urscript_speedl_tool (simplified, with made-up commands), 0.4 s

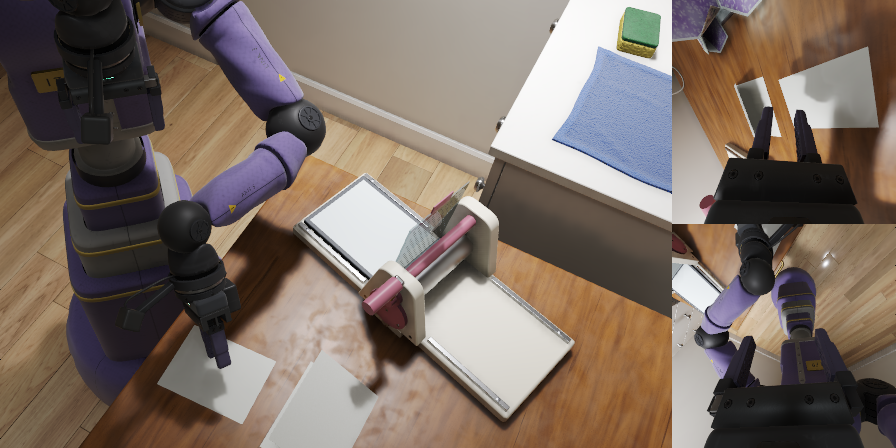R -191 548 504, 0 100 0, -96 0 -29, 68. L -99 846 387, 21 81 -54, -47 57 67, 24. Camera 932, 5 82 58, 100 -6 0

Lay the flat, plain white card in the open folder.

right: speedl(in_tool([-0.001, -0.001, 0.000, 0.00, 0.00, 0.00]), a=5)
right: rq_move(0)
left: speedl(in_tool([-0.001, 0.012, 0.017, 0.00, -0.01, 0.08]), a=5)
left: rq_move(165)
